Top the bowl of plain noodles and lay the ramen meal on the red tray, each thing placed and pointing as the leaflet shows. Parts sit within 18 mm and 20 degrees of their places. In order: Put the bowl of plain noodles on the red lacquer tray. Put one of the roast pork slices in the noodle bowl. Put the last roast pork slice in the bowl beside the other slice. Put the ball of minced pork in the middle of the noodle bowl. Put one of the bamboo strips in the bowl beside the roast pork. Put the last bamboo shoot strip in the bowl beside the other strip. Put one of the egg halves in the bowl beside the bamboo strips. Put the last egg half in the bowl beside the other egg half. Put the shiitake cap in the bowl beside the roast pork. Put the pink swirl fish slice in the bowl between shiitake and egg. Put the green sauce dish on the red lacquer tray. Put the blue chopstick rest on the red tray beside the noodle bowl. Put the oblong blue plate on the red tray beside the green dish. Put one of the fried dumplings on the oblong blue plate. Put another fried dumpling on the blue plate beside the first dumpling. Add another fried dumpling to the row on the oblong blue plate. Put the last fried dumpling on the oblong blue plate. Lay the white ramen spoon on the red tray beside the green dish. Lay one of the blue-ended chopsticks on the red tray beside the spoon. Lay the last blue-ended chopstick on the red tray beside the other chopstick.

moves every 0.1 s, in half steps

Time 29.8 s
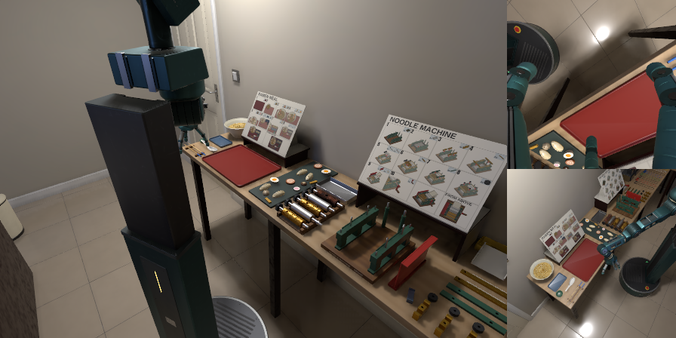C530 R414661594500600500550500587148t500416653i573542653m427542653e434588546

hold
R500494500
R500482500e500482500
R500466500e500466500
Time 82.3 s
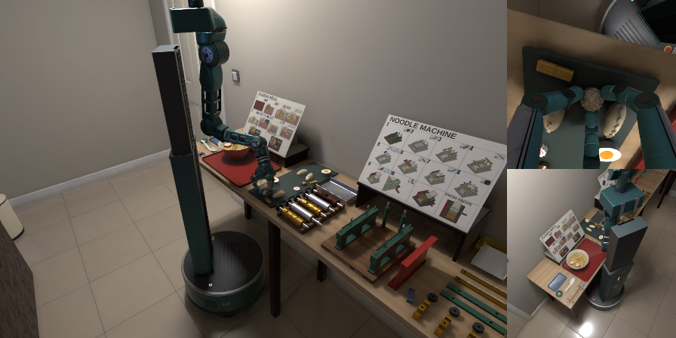C530 R508704543500600500465500594029t500478652i520511652m480512652e444633589

R501476508
R502454523
R503444550500502500500
R503444575500506500500
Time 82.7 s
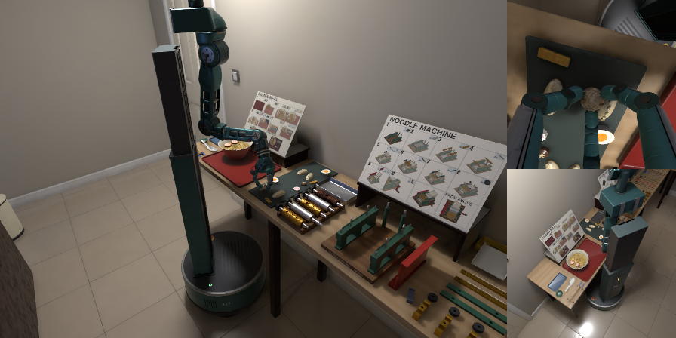C530 R508696548500600500466500594029t500478652i520511652m480512652e441633589

R503448590500508500500
R504452594500508500500
R501458597503502501500
R499462598503494501500
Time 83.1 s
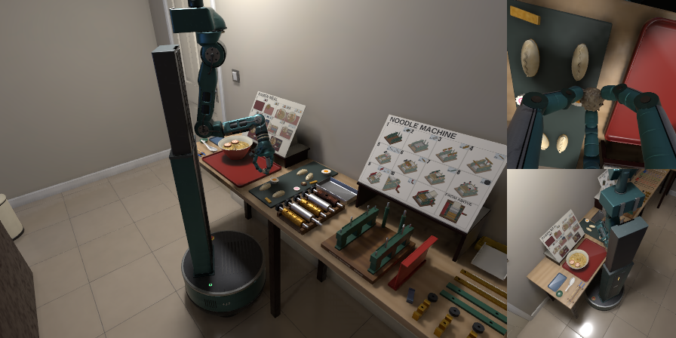C530 R509686568501600499470501595029t500478652i520511652m480512652e437632581

R493466600503474501500
R487468600503456501500
R477472602503444501500
R472476601503440501500
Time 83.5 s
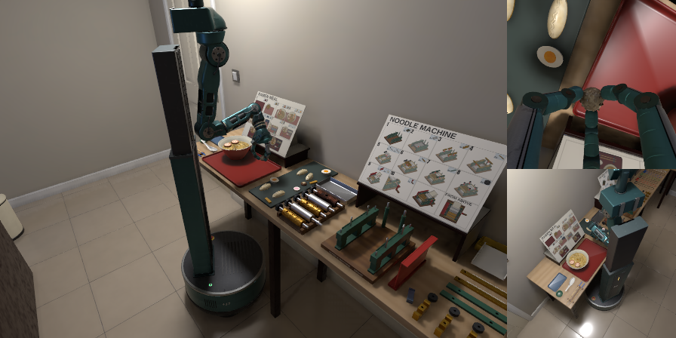C530 R506679589501600499445501583029t500478652i520511652m480512652e440632571

R465484599503438503500
R460488597501436504500
R453494595501436502500
R446498593503436501500
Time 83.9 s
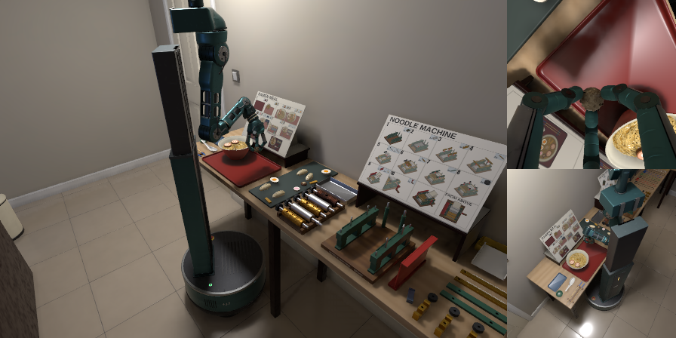C530 R499676607500600499417501555029t500478652i520511652m480512652e447632565

R439504590503438501500
R435510587503438501500
R434512583501442502500
R431512582501446502500
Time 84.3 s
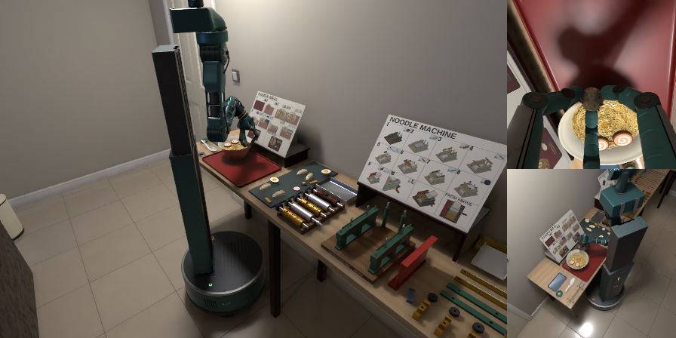C530 R484677628501600499400501508029t500478652i520511652m480512652e455633566

R432516584503452503500
R435520580501456504500
R446530568501466502500
R459536551503476501500
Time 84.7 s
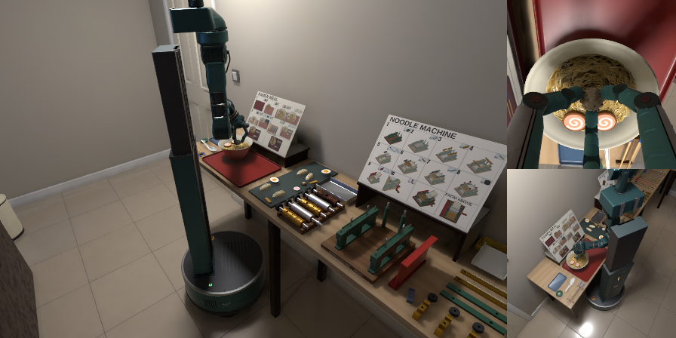C530 R471682644501600499403500477029t500478652i520511652m480512652e459634575

R476538528503486501500
R493532509t500502499i497498499m503498499
R500518500t500501500i499499500m501499500
Rt500499500i501500500m499500500
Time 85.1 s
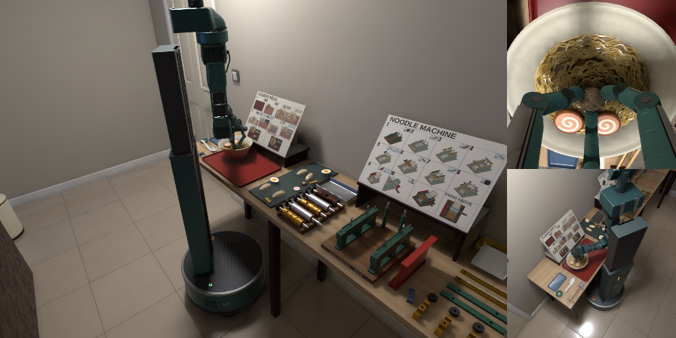C530 R468688648500600500404500471029t500478652i520511652m480512652e459635577

Rt500499500i501501500m499501500
Rt500498500i502501500m498501500
Rt500498500
Rt500497500
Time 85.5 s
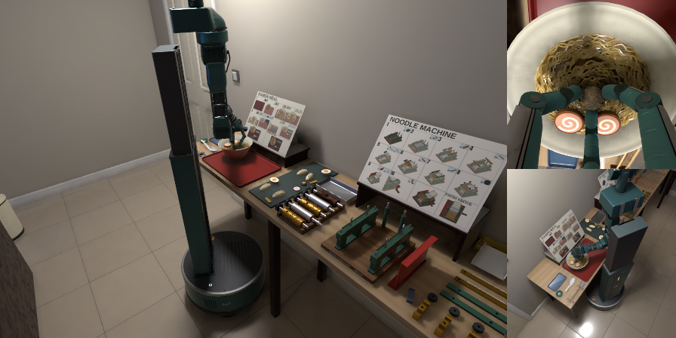C530 R468688648500600501404500471033t500476652i522513652m478513652e459635577

hold
hold
hold
R505474496500502500500i501500500
R515450488500506500500
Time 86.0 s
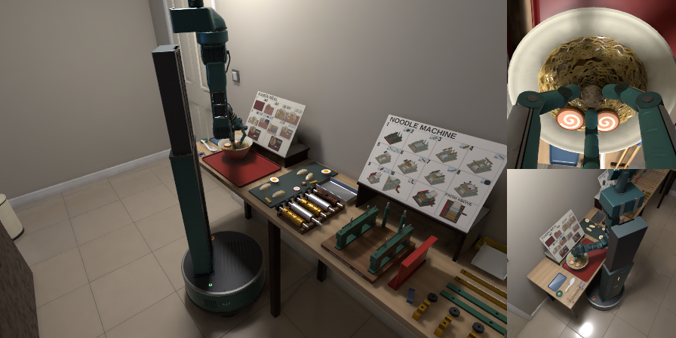C530 R469684647500600501404500472035t500474652i522513653m478513652e459635577

R541450466498514501500
R568464446498522501500
R582482433500528500500
R585494429499532498500
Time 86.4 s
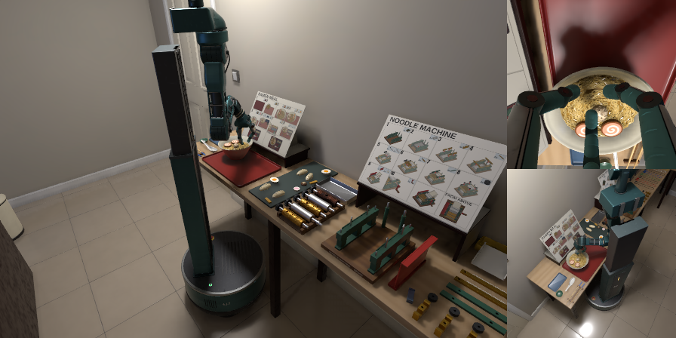C530 R483678635499600501401499489036t500474652i523513653m478513652e457634570

R587502429499536498500
R586504431499540498500
R586504431499542498500
R586504431497544499500
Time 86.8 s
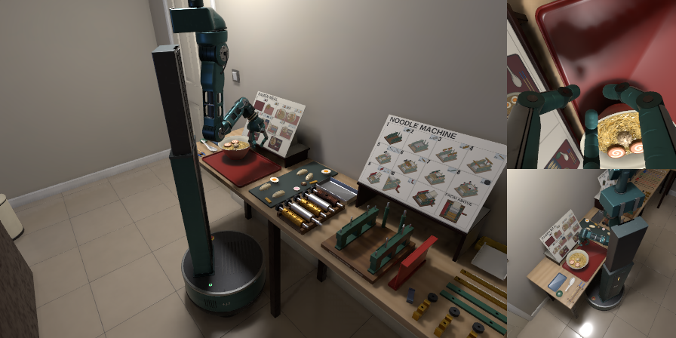C530 R499678622499600501401499514036t500474652i523513653m478513652e450633568

R588504430497546499500
R587504429499548496500
R588504430499548496500
R588504430497548499500
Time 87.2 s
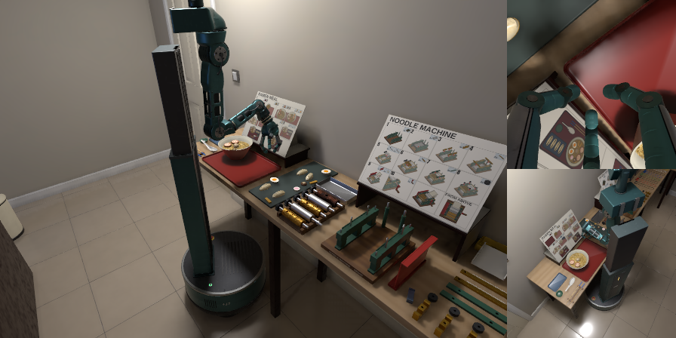C530 R517679607499600501412499547036t500474652i523513653m478513652e450634576

R590504430497548499500
R589504428497548499500
R587502429497548499500
R588502430497546499500
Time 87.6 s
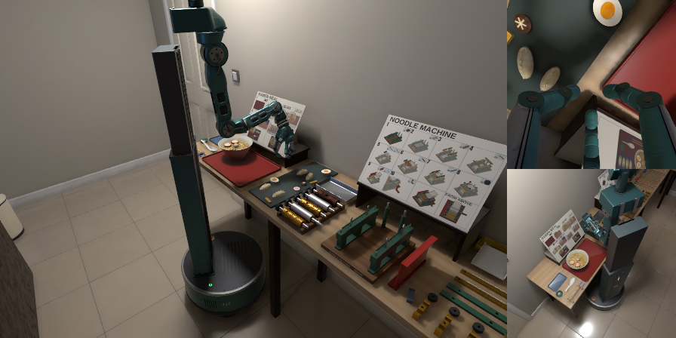C530 R538680590499600501437499578036t500474652i523513653m478513652e463635584

R588502430497544499500
R590504430497542499500
R588504430497540499500
R586506431499536498500
